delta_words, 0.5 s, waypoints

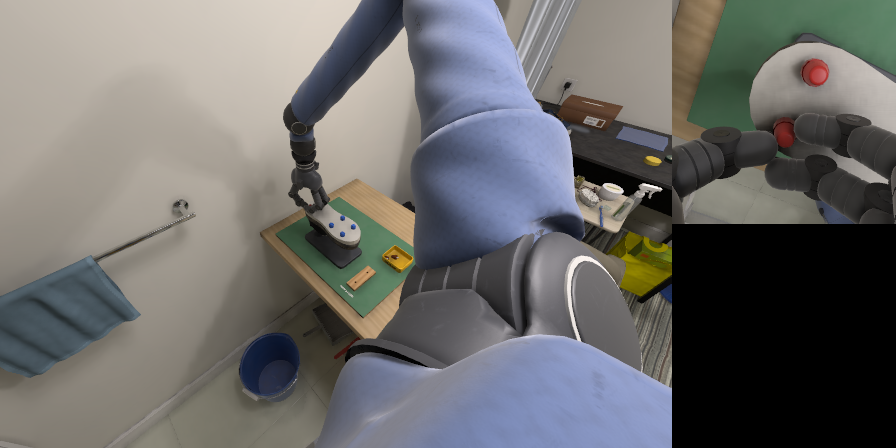R -99 684 781, 1 100 0, 90 0 -44, 1, tips 0 -16 159, 15 16 162, -15 -2 153. Base. Head -50 44. Camera 847, 0 70 72, 100 0 0

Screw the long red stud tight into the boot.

R left 2 down 1 away 1 cw 22 close 1t500520487i500477488m500497498 B500500500
